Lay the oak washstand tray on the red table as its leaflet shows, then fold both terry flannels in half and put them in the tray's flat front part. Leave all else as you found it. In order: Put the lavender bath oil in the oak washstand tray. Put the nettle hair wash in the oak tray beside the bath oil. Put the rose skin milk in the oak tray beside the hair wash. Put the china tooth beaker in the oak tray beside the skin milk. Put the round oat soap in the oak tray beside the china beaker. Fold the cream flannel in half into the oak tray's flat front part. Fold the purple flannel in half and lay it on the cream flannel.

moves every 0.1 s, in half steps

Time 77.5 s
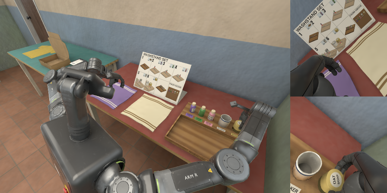C540 R633654371500600500558500581044t516515625i524575625m506573625r490543556l478542551e565616297 L453634433500600500430500428057t515489624i524417625m506417626r490460566l478461559e361612427

hold
hold
R501510498e499498504
R503520497
R503522495t500521496
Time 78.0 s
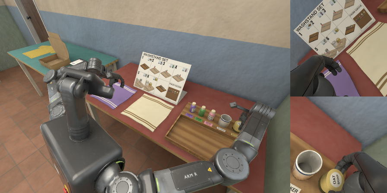C540 R633656371500600500558500581044t516515625i524575625m506573625r490543556l478542551e565616297 L453634433500600500430500428057t515489624i524417625m506417626r490460566l478461559e361612427

R499518498
R499516498
R498516499
R497518497
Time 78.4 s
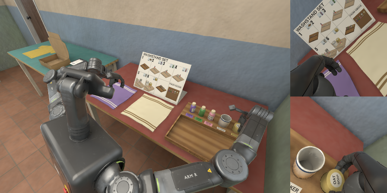C540 R633660371500600500558500581044t514515625i524575625m506573625r490543556l478542551e565618297 L453634433500600500430500428057t515489624i524417625m506417626r490460566l478461559e361612427

R498516499
R498510499
R498506499
R499502498
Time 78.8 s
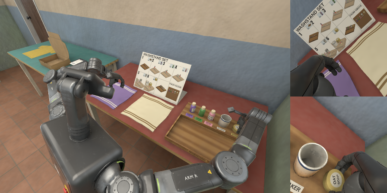C540 R633663371500600500558500581044t514515625i524575625m506573625r490543556l478542551e565619296 L453634433500600500430500428057t515489624i524417625m506417626r490460566l478461559e361612427

hold
hold
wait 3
R496496499
hold
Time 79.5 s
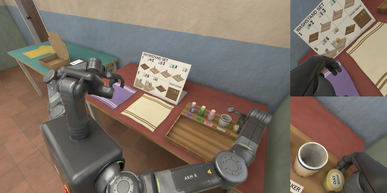C540 R633664371500600500558500581044t514515625i524575625m506573625r490543556l478542551e565620296 L453634433500600500430500428057t515489624i524417625m506417626r490460566l478461559e361612427

hold
R499498496
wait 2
Rt501511498i499494499m500495498
Rt500501500i500499500m500499500
